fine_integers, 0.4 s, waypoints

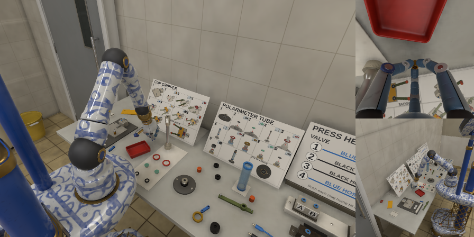R 520 151 837, 31 4 -95, 59 77 22, 8, tips 0 -11 146, 11 6 146, -11 6 145. Base. Camera -164 -531 1631, 66 49 -57, 61 -79 2
51967,15052,83744,9502,26904,2047,789,0,-1105,14582,1068,603,14585,-1090,615,14524,0,0,0

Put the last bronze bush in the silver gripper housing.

46562,27935,89466,7101,28025,3691,0,0,253,13840,-714,-438,13459,563,-320,13449,-2,1,1
